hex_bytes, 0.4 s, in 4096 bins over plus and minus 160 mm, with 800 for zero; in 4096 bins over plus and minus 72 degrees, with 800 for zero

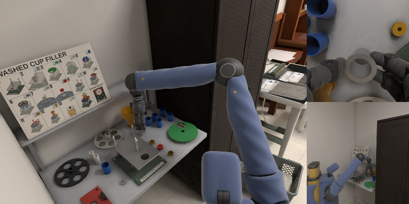R -142 763 957, 0 100 0, -8 0 -100, 36, tips 0 -29 176, 15 28 177, -15 30 178. Base. Camera 838, -5 54 84, 100 10 0

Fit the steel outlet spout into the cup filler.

96AB465A58037F96D7DC9800800800800800800800800800800800800
